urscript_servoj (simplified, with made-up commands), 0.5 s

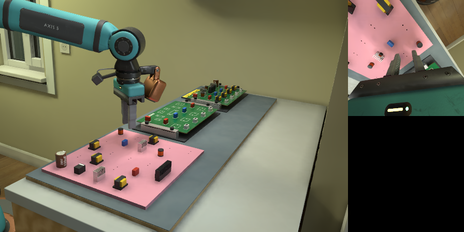R joints -13 -6 107 1 78 -38, 584 123 73, 1 2 -100, -77 64 1, 32. Camera 975 -674 409, -29 90 -33, 95 32 5
servoj([-0.2231, -0.1021, 1.8603, 0.0214, 1.3671, -0.6585])
rq_move(182)

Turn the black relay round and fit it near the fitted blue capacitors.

servoj([0.0481, -0.1426, 1.8990, 0.0010, 1.3711, -0.2494])
